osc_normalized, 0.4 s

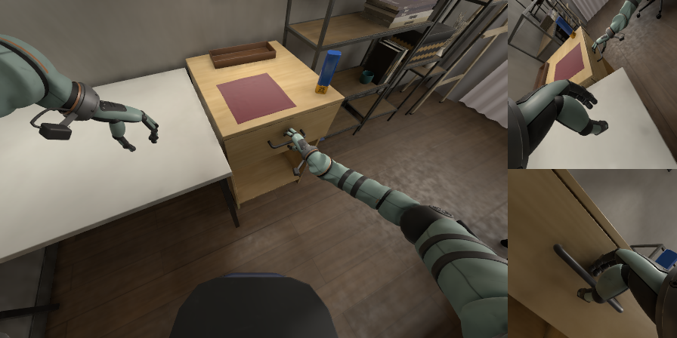R 699 -146 687, 63 29 -72, 65 30 70, 38, tips 13 18 105, 18 69 105, 3 69 106. L 484 267 923, -10 10 -99, -70 70 14, 35, tips 13 -15 104, 18 -63 105, 4 -63 105. Base. Head 0 42. Camera 213 0 1232, 54 0 -84, 0 -100 0

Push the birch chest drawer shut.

[-0.109, -0.049, 0.126, 0.000, 0.000, 0.000, 0.11, 0.000, 0.000, 0.000, -0.001, -0.046, 0.001, 0.007, -0.065, 0.007, 0.001, 0.002, -0.001, 0.000, 0.000, 0.000, 0.14, 0.000, 0.000, 0.000, 0.000, 0.000, 0.000, 0.000, 0.000, 0.000, 0.000, 0.000, 0.000, 0.000, 0.000]
